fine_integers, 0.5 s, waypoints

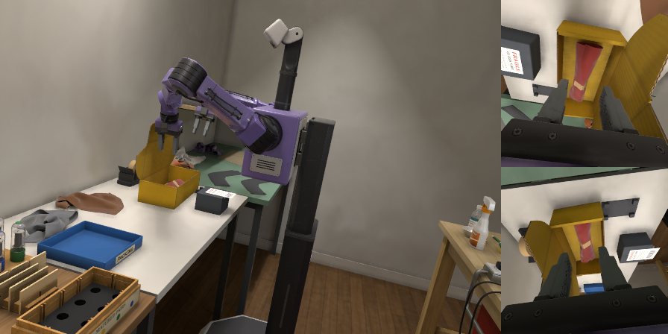R 461 -300 261, 2 42 -91, -100 -6 -5, 41. L 456 57 231, 4 -28 -96, 100 6 3, 47. Base. Camera -161 1491 554, 19 -96 -22, -96 -23 17
46077,-29991,26055,-20369,18877,3972,4107,45644,5694,23054,19996,21094,-2510,4717,0,0,0

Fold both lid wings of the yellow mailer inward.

46054,-29980,26076,-20391,18895,3938,4107,45475,13630,25480,19016,20044,-3611,4017,2,0,2
